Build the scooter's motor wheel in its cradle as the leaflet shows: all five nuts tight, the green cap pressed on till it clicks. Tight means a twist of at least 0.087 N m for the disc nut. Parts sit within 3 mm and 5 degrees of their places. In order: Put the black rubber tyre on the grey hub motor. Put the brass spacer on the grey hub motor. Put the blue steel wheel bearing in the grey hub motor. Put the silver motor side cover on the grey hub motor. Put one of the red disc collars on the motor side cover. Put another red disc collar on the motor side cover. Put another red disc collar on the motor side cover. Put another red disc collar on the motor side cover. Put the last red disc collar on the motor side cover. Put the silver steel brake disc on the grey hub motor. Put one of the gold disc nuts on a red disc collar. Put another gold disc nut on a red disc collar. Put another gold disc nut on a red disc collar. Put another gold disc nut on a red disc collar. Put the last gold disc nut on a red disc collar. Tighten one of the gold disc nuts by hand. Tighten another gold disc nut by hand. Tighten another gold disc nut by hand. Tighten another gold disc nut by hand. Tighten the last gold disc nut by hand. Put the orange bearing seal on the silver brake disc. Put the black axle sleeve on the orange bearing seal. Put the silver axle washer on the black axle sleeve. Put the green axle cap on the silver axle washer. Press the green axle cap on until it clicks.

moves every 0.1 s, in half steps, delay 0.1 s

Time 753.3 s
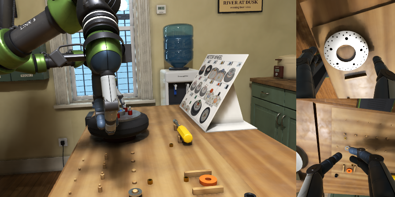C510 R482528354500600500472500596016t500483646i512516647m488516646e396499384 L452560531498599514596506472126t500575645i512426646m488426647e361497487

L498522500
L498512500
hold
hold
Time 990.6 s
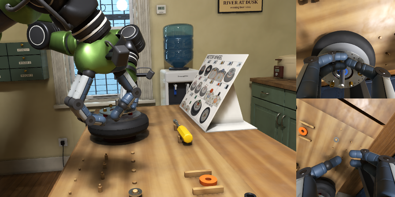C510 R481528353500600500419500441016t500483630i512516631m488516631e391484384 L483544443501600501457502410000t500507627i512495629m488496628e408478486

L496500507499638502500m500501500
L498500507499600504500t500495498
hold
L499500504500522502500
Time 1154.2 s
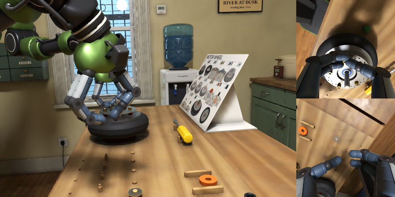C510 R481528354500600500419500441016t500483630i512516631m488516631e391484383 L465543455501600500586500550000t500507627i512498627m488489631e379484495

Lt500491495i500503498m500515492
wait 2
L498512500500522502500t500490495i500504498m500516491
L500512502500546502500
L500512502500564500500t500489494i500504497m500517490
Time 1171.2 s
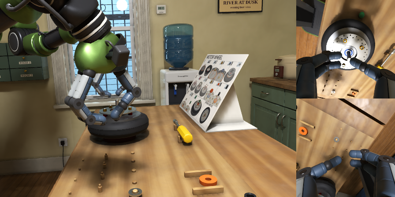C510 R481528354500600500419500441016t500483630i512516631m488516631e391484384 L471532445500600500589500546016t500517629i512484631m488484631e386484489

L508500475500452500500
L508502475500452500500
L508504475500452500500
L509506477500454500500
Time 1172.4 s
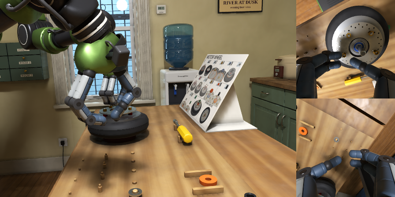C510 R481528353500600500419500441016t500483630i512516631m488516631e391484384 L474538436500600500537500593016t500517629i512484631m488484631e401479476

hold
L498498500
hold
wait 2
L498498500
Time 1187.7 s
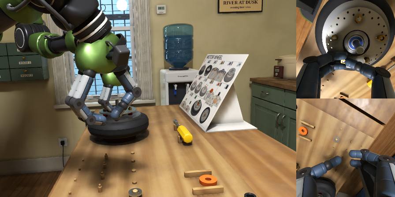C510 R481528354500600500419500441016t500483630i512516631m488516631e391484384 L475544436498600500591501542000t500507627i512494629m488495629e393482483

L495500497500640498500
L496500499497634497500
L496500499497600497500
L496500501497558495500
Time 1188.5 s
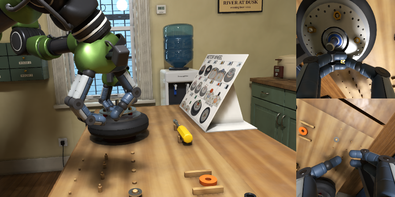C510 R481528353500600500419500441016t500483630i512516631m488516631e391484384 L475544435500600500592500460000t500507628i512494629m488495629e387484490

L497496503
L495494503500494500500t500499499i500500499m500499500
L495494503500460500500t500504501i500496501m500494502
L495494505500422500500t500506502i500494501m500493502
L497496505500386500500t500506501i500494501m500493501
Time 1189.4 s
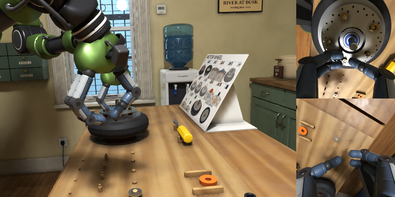C510 R481528354500600500419500441016t500483630i512516631m488516631e391484384 L474543436499600499587501549011t500515629i512487631m488487631e393482483

L497498503502360500500i500501500
L497496503502392500500
hold
L497496503502474501500
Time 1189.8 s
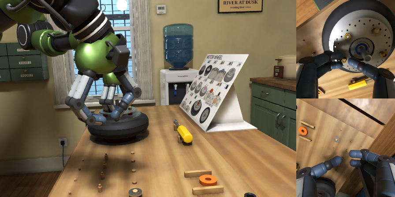C510 R481528353500600500419500441016t500483630i512516631m488516631e391484384 L475543436501600499540500592009t500514629i512488631m488487631e401479476

hold
hold
L498500500
hold
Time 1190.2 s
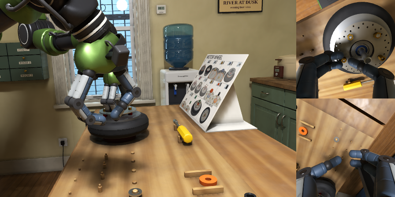C510 R481528354500600500419500441016t500483630i512516631m488516631e391484384 L474543436500600500537500593009t500514629i512488631m488487631e402479475

hold
L498500500t500495500i500505500m500505500
L498502500
Lt500495500i500505500m500505500
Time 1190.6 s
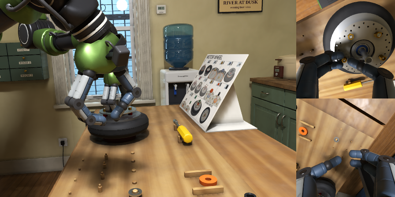C510 R481528353500600500419500441016t500483630i512516631m488516631e391484384 L474543436500600500537500593003t500511630i512491631m488491631e402479475

L498502500t500501500i500500499m500505500
L498504500t500498499i500502499m500501500
L498506500500506500500t500495497i500504498m500502498
L498504500498544500500t500492495i500506497m500503497
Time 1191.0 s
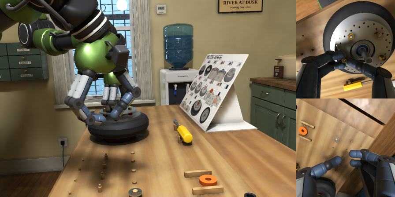C510 R481528354500600500419500441016t500483630i512516631m488516631e391484384 L475543436500600500538500593000t500510629i512491631m488494630e402478475

L500504500498588500500
L500502498498622500500i500505497
L499500496500638498500
L497500497500642498500t500495498
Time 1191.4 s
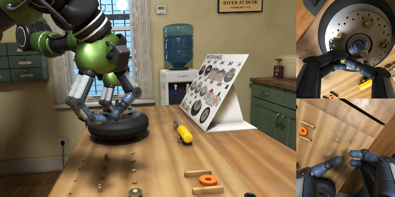C510 R481528354500600500419500441016t500483630i512516631m488516631e391484384 L475544436498600499581502559000t500507627i512494629m488496628e395481481

L497500497499644496500
L495500497499640496500
L495500497499634496500
L496500499499600496500
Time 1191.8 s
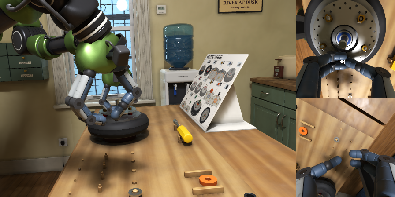C510 R481528354500600500419500441016t500483630i512516631m488516631e391484384 L475544435498600501599502485000t500507627i512494629m488496628e388483488

hold
L496500501497524497500
hold
hold
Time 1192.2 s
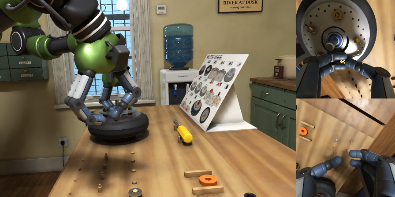C510 R481528353500600500419500441016t500483630i512516631m488516631e391484384 L475544435500600500592500460000t500507627i512494629m488496628e387484490

hold
L497496503
L495492503500494500500t500499500i500500499m500498501
L495492503500460500500t500504501i500496501m500494502
L495494505500422500500t500507502i500494502m500492502
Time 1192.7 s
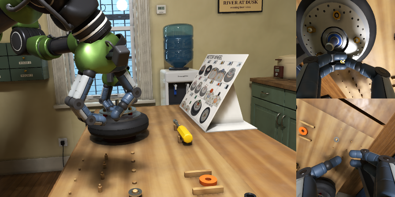C510 R481528353500600500419500441016t500483630i512516631m488516631e391484384 L475544435500600500592500462000t500508628i512493629m488495629e387484490

L495496505500386500500t500506501i500494501m500492501
L497498505500368500500t500504501i500495501m500494501
L501498504502360500500i500498500m500498500
L501498504502358500500t500501500
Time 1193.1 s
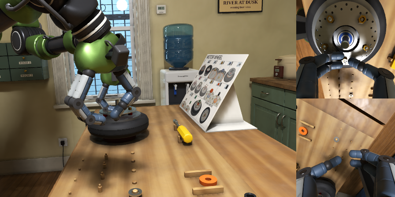C510 R481528354500600500419500441016t500483630i512516631m488516631e391484384 L474543436499600499598502521010t500514629i512487631m488487630e391483485

L500498502504356499500t500499500m500501500
L499498502504360499500
L497496503504392499500
L497496505502436500500
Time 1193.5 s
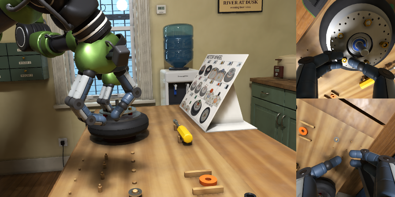C510 R481528353500600500419500441016t500483630i512516631m488516631e391484384 L475543436500600499554501584009t500513629i512487631m488487630e400479476

hold
L497498503
hold
hold
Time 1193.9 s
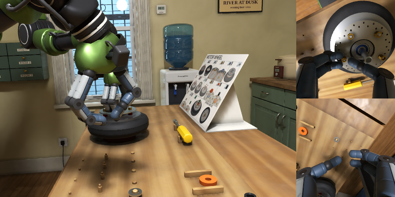C510 R481528354500600500419500441016t500483630i512516631m488516631e391484384 L474543436500600500537500593009t500513629i512487631m488487630e402479475

L498500500t500495500i500505500m500505500
L498502500
Lt500495500i500505500m500505500
L498502500t500501500i500505500m500505500
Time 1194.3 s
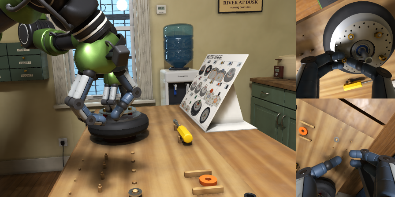C510 R481528353500600500419500441016t500483630i512516631m488516631e391484384 L474543436500600500537500593001t500510630i512491631m488492631e402479475

L496504501t500498499i500501499m500501500
L498506500500508500500t500496497i500502498m500501498
L498504500500544500500t500492496i500504497m500503497
L500504500500588500500t500493496
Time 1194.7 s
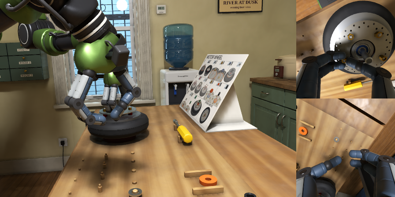C510 R481528354500600500419500441016t500483630i512516631m488516631e391484384 L475544436500600500542500591000t500508628i512492630m488494629e401479476

L500502498500622500500
L497502497500638500500i500504498
L497500497500642498500t500495498
L495500497500644498500
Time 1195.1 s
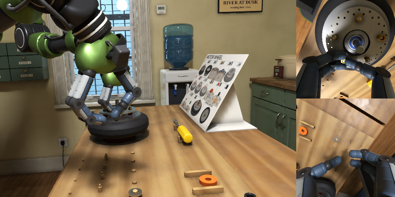C510 R481528354500600500419500441016t500483630i512516631m488516631e391484384 L475544436498600500591502542000t500507627i512493630m488495628e393482483

L495500497499640496500i500504498
L496502499497634497500
L498500499497600497500
L498500500497560497500
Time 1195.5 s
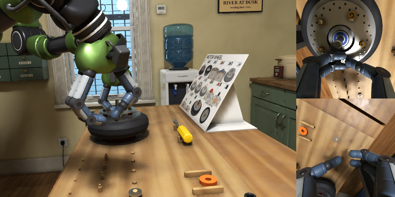C510 R481528354500600500419500441016t500483630i512516631m488516631e391484384 L475544435499600500595502470000t500507628i512493630m488496628e388483489

L496500501
hold
L497500503500502498500t500494497i500505498m500502499
hold
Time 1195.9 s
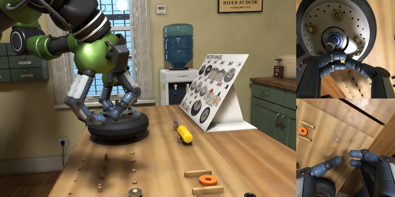C510 R481528353500600500419500441016t500483630i512516631m488516631e391484384 L475544435500600500592500460000t500506628i512493630m488496628e387484490

hold
L495496503t500495497i500504498
L495494503500494500500t500499499i500500499m500498500
L495494503500460500500t500504501i500496501m500494502
L495494505500420500500t500506501i500494501m500492502
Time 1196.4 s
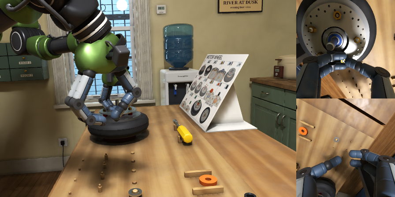C510 R481528353500600500419500441016t500483630i512516631m488516631e391484384 L475543435500600500594500465000t500508629i512492630m488494629e387484490

L497496505500386500500t500506501m500493502
L499498504500368500500t500505501
L500498502501360498500m500499500
L500498502501358498500t500501500
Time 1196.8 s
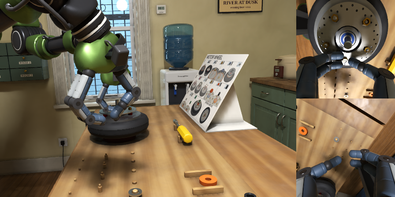C510 R481528354500600500419500441016t500483630i512516631m488516631e391484384 L474543436499600499595502531010t500515629i512487631m488487631e391483485

L499498502501356498500
L497498505502360500500t500499500
L497496505502392500500
L497496505502436501500
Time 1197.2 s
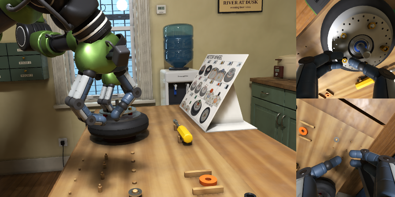C510 R481528353500600500419500441016t500483630i512516631m488516631e391484384 L474543436500600499547500588010t500514629i512487631m488487630e400479477

hold
hold
hold
L498500500
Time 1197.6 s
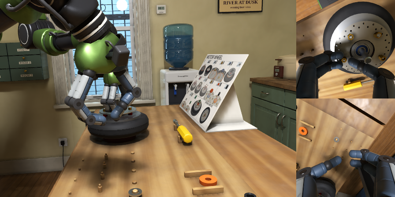C510 R481528354500600500419500441016t500483630i512516631m488516631e391484384 L474543436500600500537500593009t500514629i512487631m488487630e402479475

hold
Lt500495500i500505500m500505500
L498500500
L498502500t500495500i500505500m500505500
Lt500501500i500501500m500505500
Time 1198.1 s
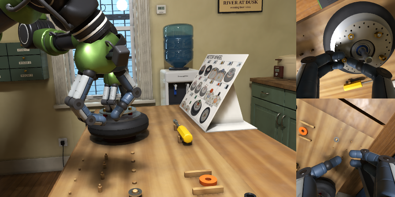C510 R481528353500600500419500441016t500483630i512516631m488516631e391484384 L474543436500600500537500593002t500510630i512491631m488492631e402478475

L498504500t500498498i500502498m500501499
Lt500495496i500504497m500502498
L498504500500516500500t500492496i500506497m500502498
L500504500500558500500t500492496m500503498
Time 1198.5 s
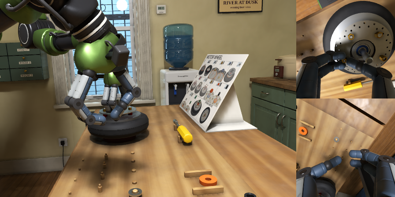C510 R481528354500600500419500441016t500483630i512516631m488516631e391484384 L475544436500600500538500592000t500509628i512492630m488494629e402479475

L500502498500600500500
L499502496498628500500
L497500495500640498500
L497500495500644498500
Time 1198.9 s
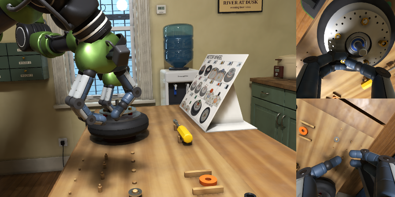C510 R481528354500600500419500441016t500483630i512516631m488516631e391484384 L475544436498600500584502554000t500507627i512494629m488496628e395482482

L497500495499642496500
L495500497499638496500
L495500497497626497500
L496500499497588497500
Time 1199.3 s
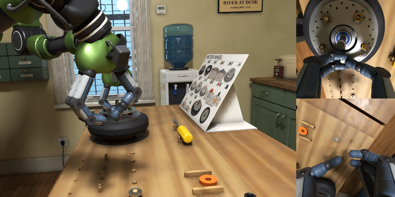C510 R481528354500600500419500441016t500483630i512516631m488516631e391484384 L475544435498600501598502480000t500507627i512494629m488496628e388483488

L496500499497548497500
L496500501
hold
hold
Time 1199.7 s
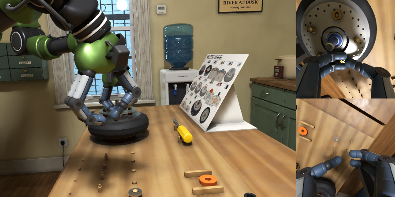C510 R481528353500600500419500441016t500483630i512516631m488516631e391484384 L475544435500600500592500460000t500507627i512494629m488496628e387484490

Lm500502500
L496496501t500496498m500501500
L494492501500494500500t500501500i500499500m500497501
L495492503500460500500t500505502i500495501m500493502
L495494503500420500500t500506502i500494501m500492502
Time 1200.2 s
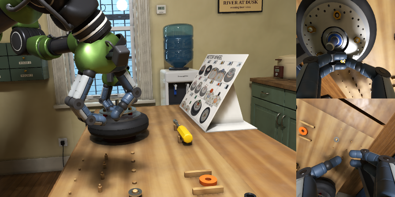C510 R481528354500600500419500441016t500483630i512516631m488516631e391484384 L475543435499600500594500465000t500509628i512493630m488494629e387484490

L497496505502386500500t500506502i500494501m500492502
L499498504502368500500t500504501i500495501
L501498504501360498500i500498500m500498500
L501498504501358498500
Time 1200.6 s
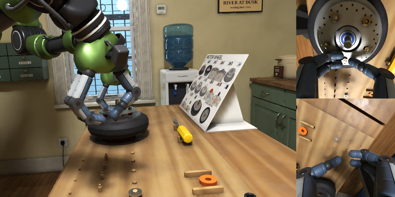C510 R481528354500600500419500441016t500483630i512516631m488516631e391484384 L474543436499600499595501531011t500514630i512487631m488487631e391483485

L499498504501356498500i500501500m500501500
L497498503502360500500m500501500
L497498503502392500500t500499500
L497498503502436501500
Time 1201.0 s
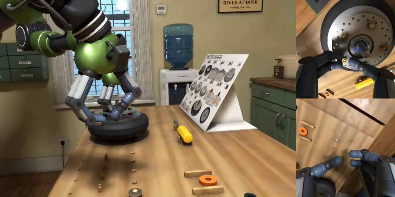C510 R481528353500600500419500441016t500483630i512516631m488516631e391484384 L475543436500600499543500590010t500514630i512487631m488487631e400479477

hold
hold
hold
hold
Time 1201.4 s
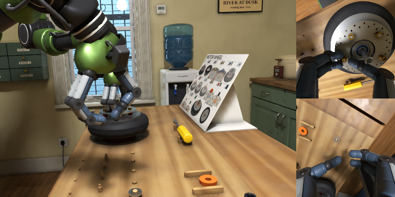C510 R481528354500600500419500441016t500483630i512516631m488516631e391484384 L474543436500600500537500593009t500514630i512487631m488488631e402479475

L499500502t500495500i500505500m500505500
hold
L499502502t500495500i500505500m500505500
Lt500500499m500505500
L497504503t500497498i500502498m500501499
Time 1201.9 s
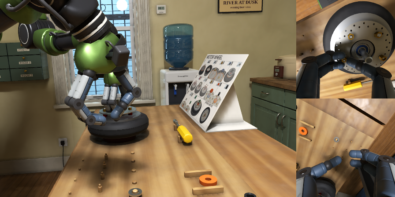C510 R481528354500600500419500441016t500483630i512516631m488516631e391484384 L475543436500600500537500593001t500510630i512491631m488493631e402478475

L496504501500508500500t500495497i500504497m500502498
L498504500500544500500t500493496i500505497m500503497
L500504500500588500500
L500502498498622500500t500494497i500505498m500503498
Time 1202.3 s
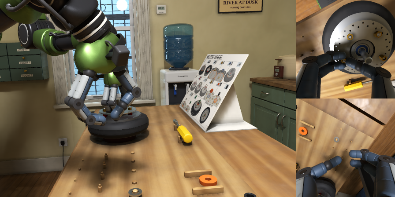C510 R481528354500600500419500441016t500483630i512516631m488516631e391484384 L475544436499600500547500588000t500508628i512493630m488495629e400480477

L500500498500638498500
L497500497500642498500
L497500497499644496500i500504498
L497500497500640498500
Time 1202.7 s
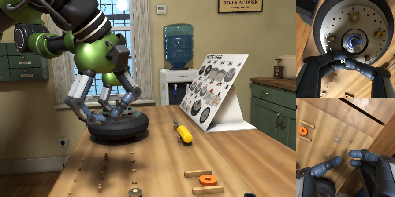C510 R481528354500600500419500441016t500483630i512516631m488516631e391484384 L475544436498600500595502533000t500507627i512494630m488495629e391483485

L495500497497634497500
L496500499497600497500
L496500499497560495500
L496500501
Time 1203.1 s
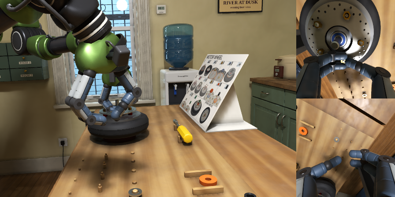C510 R481528354500600500419500441016t500483630i512516631m488516631e391484384 L475544435499600500594501466000t500507627i512495629m488495629e387484489

hold
hold
L497500503500500500500
hold
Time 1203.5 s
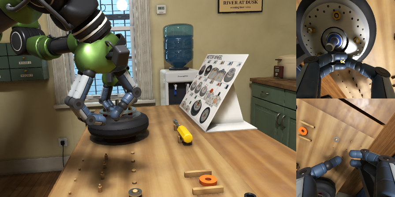C510 R481528353500600500419500441016t500483630i512516631m488516631e391484384 L475544435500600500592500460000t500507627i512495629m488495629e387484490

L495496503t500499499i500499499m500499500
L495492503500484500500t500504501i500495501m500494501
L495494503500448500500t500506502i500493502m500493502
L495494505500410500500t500506502i500493502m500493502
L497496503500380500500t500505501m500495501
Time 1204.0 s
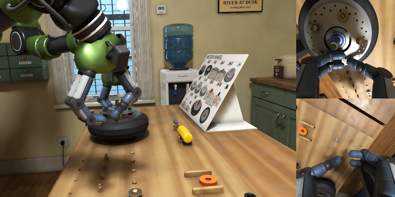C510 R481528354500600500419500441016t500483630i512516631m488516631e391484384 L474543436499600500598501481006t500512629i512489631m488489630e387484489

L501496504502366500500t500502500i500498500m500498500
L500498502501358498500
L500498502501356498500t500499500i500501500m500501500
L499498502501356498500
